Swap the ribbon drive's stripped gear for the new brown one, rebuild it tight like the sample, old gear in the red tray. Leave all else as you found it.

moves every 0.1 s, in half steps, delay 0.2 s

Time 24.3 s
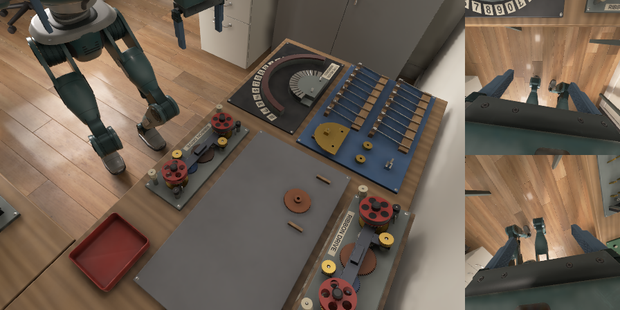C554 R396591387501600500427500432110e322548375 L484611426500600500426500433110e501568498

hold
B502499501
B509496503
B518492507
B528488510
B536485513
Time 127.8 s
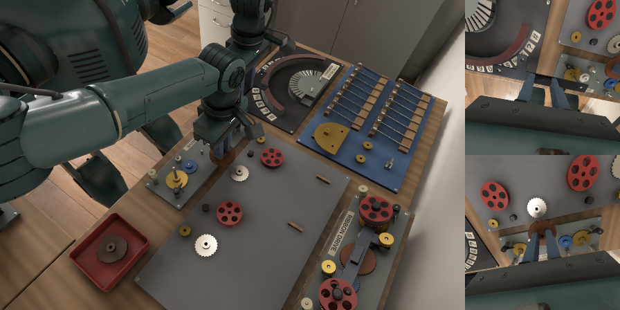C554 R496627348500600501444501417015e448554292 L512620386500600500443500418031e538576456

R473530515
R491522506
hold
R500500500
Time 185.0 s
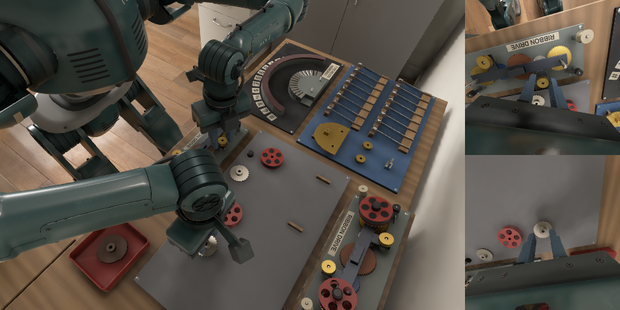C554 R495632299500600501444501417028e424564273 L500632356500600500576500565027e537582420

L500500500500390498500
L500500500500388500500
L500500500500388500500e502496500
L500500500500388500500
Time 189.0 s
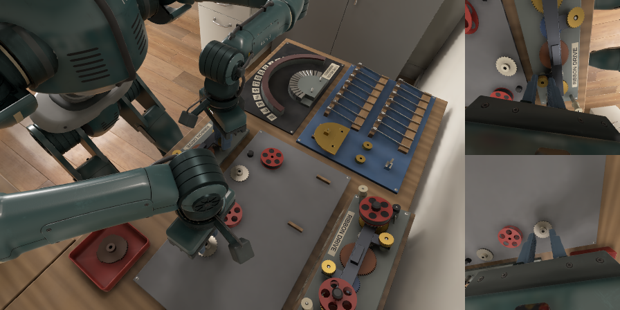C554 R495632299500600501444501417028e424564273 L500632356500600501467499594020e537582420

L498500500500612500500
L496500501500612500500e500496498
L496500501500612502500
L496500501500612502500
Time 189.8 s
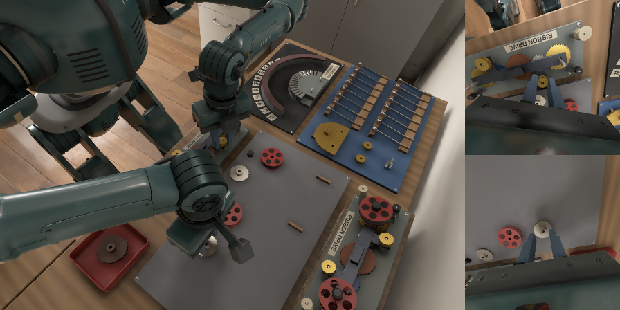C554 R495632299500600501444501417028e424564273 L500632355500600500597500525020e537583420

L498500500500566500500
hold
hold
hold
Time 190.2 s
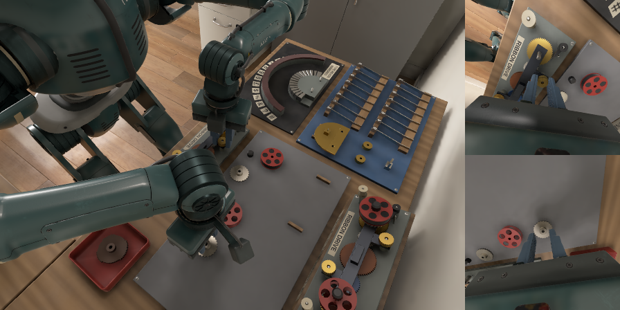C554 R495632299500600501444501417028e424565273 L500632355500600500595500468020e537582420

L498500500500454500510
L498500500500408500507
L498498500500388500500
L500498500500388500500
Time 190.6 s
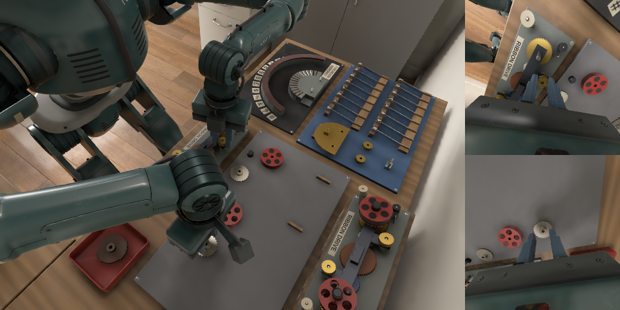C554 R495632299500600501444501417028e424565273 L500632355500600500597500477022e537582420

L502500500500388500500
L502502500500388498500e500492498
L500500500500388498500
L500500500500388500500
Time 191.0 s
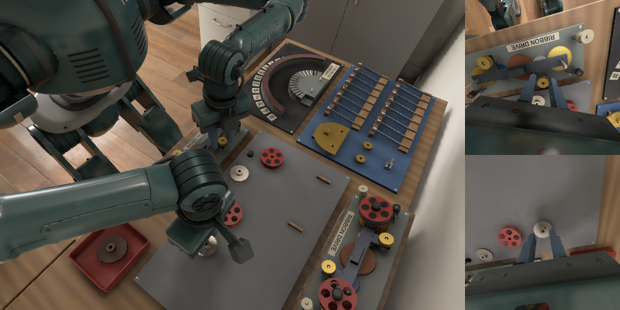C554 R495632299500600501444501417028e424565273 L500632355500600500582500557027e537583420

L500500502500390500500
L500500502500390500500
L500500500500388500500e502494500
L500500500500388500500
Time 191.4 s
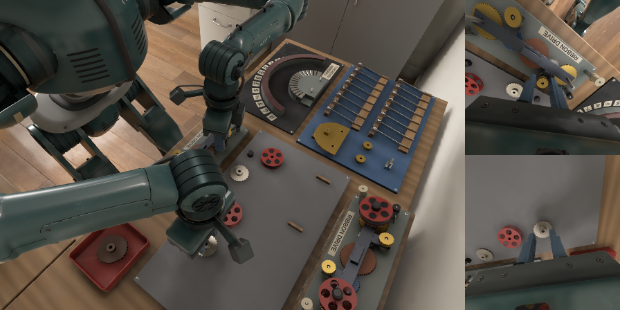C554 R495632299500600501444501417028e424564273 L500632356500600500504500600027e537582420

L500500500501390498500
L500500500500388500500
L500500500500390500500e502498500
L500500500500390500500
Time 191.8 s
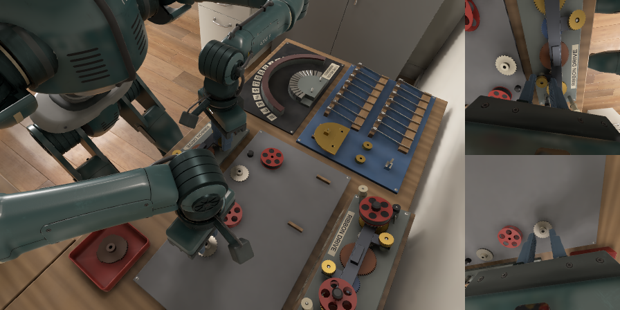C554 R495632299500600501444501417028e424564273 L500632356500600501429500570027e537582420

L500500500500390498500
L500500500500388498500e502496500
L500500500500388500500
Re500502500 L500500500500388500500e500492500
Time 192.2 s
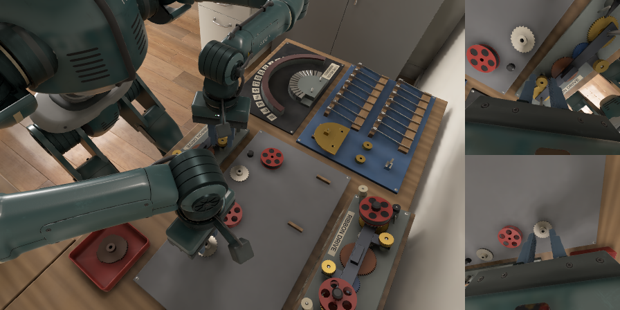C554 R495632299500600501444501417028e424564273 L500632356500600500400500495027e537581420

L500500500500388500500
L500498500500390500500
L500500500500390500500
L500500500500388500500e500496502
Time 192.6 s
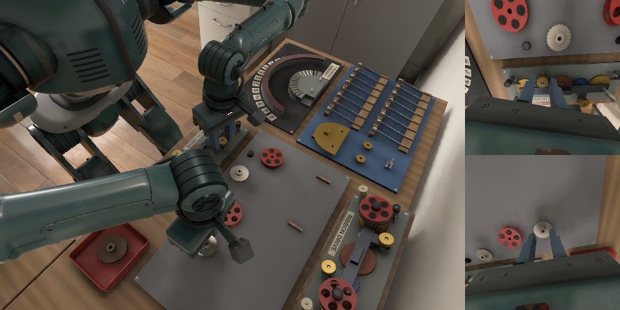C554 R495632299500600501444501417028e424564273 L500632356500600501436501423027e537580420

L500500500500388498500
L500500500500388498500
L500500500500390500500e500494502
L500500500500404500487
